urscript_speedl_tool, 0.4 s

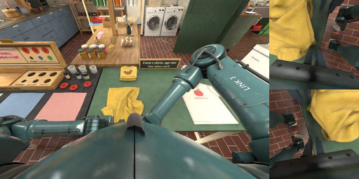R 7 528 155, -14 96 26, 0 -26 97, 13. L -119 532 157, 12 96 26, 1 26 -97, 13. Base. Head 0 50. Camera 552, 0 77 64, 100 0 0

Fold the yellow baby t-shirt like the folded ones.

speedl(in_tool([0.002, 0.020, -0.026, 0.05, 0.00, 0.09]), a=5) # right
rq_move(216) # right
speedl(in_tool([0.007, -0.012, -0.020, -0.09, -0.04, 0.00]), a=5) # left
rq_move(216) # left
set_base([0.000, 0.000, 0.000])
set_head([0.00, 0.00])
